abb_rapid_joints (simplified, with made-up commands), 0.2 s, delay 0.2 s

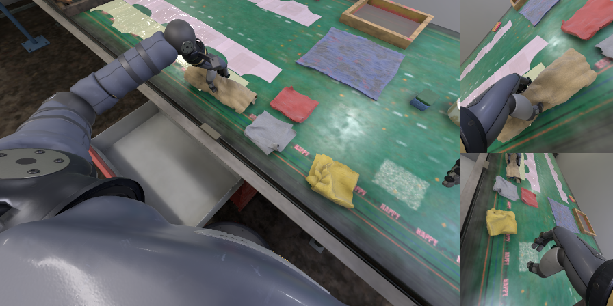R joints 118 103 -105 130 101 -67 -13, 368 -348 1002, 0 0 -100, 77 64 0, 31, tips 15 24 124, 24 69 126, 6 70 125, -10 40 66, -21 39 59. L joints 44 51 -41 103 56 -74 17, 562 260 878, -8 3 -100, -93 35 8, 17, tips 16 -37 123, 21 -79 125, 4 -61 126, -12 -66 122, -28 -68 110. Torso joints 655. Base. Head 22 62. Camera 110 24 1347, 43 18 -88, 38 -93 0
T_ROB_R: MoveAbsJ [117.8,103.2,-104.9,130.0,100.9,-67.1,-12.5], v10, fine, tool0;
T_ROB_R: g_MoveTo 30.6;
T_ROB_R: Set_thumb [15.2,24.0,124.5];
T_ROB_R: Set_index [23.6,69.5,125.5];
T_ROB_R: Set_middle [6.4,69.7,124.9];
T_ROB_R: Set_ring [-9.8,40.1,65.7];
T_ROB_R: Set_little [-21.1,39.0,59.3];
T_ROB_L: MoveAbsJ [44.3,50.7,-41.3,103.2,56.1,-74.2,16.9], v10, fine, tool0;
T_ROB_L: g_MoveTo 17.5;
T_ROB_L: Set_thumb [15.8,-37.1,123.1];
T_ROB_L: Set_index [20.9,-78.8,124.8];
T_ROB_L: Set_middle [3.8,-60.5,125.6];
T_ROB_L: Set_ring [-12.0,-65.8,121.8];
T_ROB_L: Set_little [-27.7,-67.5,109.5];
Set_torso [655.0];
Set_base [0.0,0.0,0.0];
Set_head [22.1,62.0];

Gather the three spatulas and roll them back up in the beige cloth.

T_ROB_R: g_MoveTo 31.0;
T_ROB_R: Set_thumb [15.4,24.0,123.7];
T_ROB_R: Set_index [24.0,69.6,124.9];
T_ROB_R: Set_middle [5.7,70.7,124.7];
T_ROB_R: Set_ring [-9.8,40.0,65.7];
T_ROB_R: Set_little [-20.7,39.0,59.3];
T_ROB_L: MoveAbsJ [44.3,50.7,-41.2,103.3,56.0,-74.1,16.9], v10, fine, tool0;
T_ROB_L: g_MoveTo 16.8;
T_ROB_L: Set_thumb [14.8,-32.1,125.1];
T_ROB_L: Set_index [20.8,-73.7,125.1];
T_ROB_L: Set_middle [3.6,-53.1,125.6];
T_ROB_L: Set_ring [-12.3,-58.7,121.9];
T_ROB_L: Set_little [-27.9,-60.3,109.6];
